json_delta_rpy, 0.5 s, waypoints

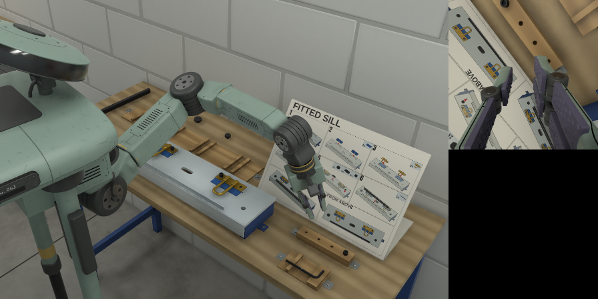R 643 -365 126, 28 -19 -94, -79 51 -33, 25. Base. Camera -156 -898 976, 54 60 -59, 75 -67 1

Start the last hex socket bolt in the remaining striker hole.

{"arm": {"position": {"x": 12.8, "y": -91.4, "z": -16.9}, "rotation": {"roll": 9.1, "pitch": 15.5, "yaw": 36.8}}, "base": {"forward": -0.1, "left": 0.1, "turn_left": 0.0}}
